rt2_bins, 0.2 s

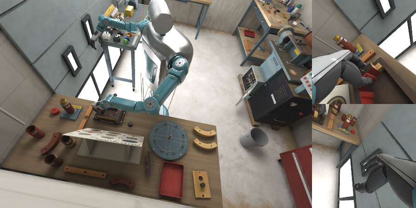R 381 -459 1061, 0 -1 -100, 98 17 0, 45, tips 15 17 125, 21 77 126, 4 77 125. L 573 80 916, 1 -2 -100, -77 64 -2, 22, tips 14 -25 125, 21 -62 125, 4 -62 125. Base. Camera 577 704 1877, -36 -42 -83, -86 50 11

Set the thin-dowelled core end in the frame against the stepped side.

0 128 128 128 128 128 128 136 128 128 128 128 128 128 128 128 128 128 128 129 128 128 128 190 128 129 128 128 126 128 128 126 128 128 128 128
